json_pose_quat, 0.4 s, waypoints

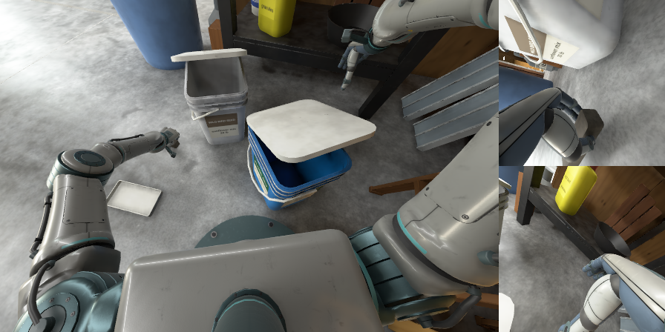R 606 -394 448, 0 1 -100, 94 -33 0, 93, tips 15 -10 122, 21 103 119, 4 105 123, -13 105 119, -28 101 98. L 706 335 60, 26 38 -89, -84 54 -1, 34, tips 15 -23 122, 22 -72 123, 4 -72 124, -13 -67 119, -28 -66 108. Camera 114 -8 798, 47 -6 -88, -13 -99 0
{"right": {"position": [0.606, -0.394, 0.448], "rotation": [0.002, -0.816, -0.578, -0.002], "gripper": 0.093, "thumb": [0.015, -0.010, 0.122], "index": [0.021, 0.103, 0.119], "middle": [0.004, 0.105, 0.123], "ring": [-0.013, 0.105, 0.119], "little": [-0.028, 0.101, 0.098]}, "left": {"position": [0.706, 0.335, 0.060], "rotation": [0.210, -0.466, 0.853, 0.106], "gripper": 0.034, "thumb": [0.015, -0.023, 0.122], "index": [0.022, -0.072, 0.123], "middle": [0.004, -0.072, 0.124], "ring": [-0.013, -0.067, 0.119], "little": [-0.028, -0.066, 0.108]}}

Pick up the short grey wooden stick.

{"left": {"position": [0.708, 0.327, 0.160], "rotation": [0.186, -0.485, 0.851, 0.069], "gripper": 0.019, "thumb": [0.018, -0.056, 0.108], "index": [0.020, -0.050, 0.118], "middle": [0.005, -0.060, 0.120], "ring": [-0.012, -0.065, 0.119]}}
